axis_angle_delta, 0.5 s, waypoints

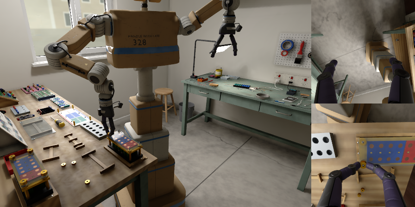R 302 -308 892, 0 0 -100, 96 29 0, 10, tips 0 -13 145, 0 13 146. L 362 304 1242, 0 0 -100, 0 -100 0, 126, tips 0 75 146, 0 -74 147. Base. Camera 1157 -441 1371, -85 38 -36, 41 91 0

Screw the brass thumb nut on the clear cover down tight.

right position: -0.1 0.0 0.0; rotation: 0.00 0.01 -1.00 8.0; gripper: 0.0; thumb: 0.0 2.1 -1.0; index: 0.0 -3.4 -2.0
left position: 0.0 0.0 0.0; rotation: -0.19 -0.98 0.11 0.1
base: 0.0 0.0 0.0
